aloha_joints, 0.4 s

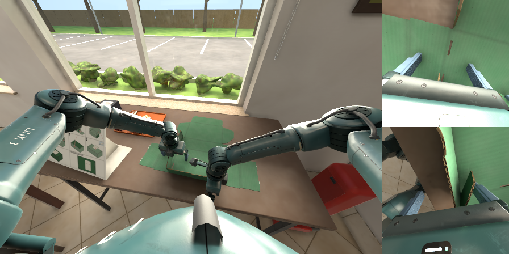R joints 86 21 -120 111 73 -63 14, 343 -60 29, 2 0 -100, 99 -15 2, 110. L joints 89 24 -124 88 82 -51 61, 492 121 16, 14 -2 -99, -15 -99 0, 110. Torso joints 414. Base. Head 5 42. Camera 109 7 569, 74 6 -67, 8 -100 0
[1.549, 0.416, -2.169, 1.530, 1.427, -0.886, 1.056, 1.00, 1.504, 0.364, -2.092, 1.932, 1.280, -1.093, 0.242, 1.00, 0.414, 0.000, 0.000, 0.000, 0.085, 0.733]

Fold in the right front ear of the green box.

[1.512, 0.410, -2.179, 1.500, 1.423, -0.859, 1.039, 1.00, 1.502, 0.374, -2.085, 1.919, 1.293, -1.092, 0.213, 1.00, 0.413, 0.000, 0.000, 0.000, 0.085, 0.732]
